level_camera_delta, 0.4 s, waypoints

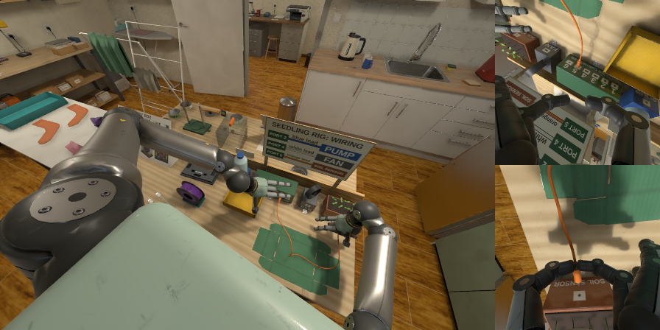R 408 779 235, 0 100 0, -91 0 41, 1, tips 0 -13 129, 23 93 136, 0 6 131, -23 93 136. L 84 629 364, 49 81 31, -87 43 24, 20, tips 0 20 128, 23 -103 129, 0 -18 130, -23 -101 131. Base. Camera 836, 0 78 63, 100 0 0

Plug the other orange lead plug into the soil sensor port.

R506502512501500499499t500504498i500500501m500494497r500500501 L500500500500500500501t500500500i500500500m500500500r500497497 B500500500
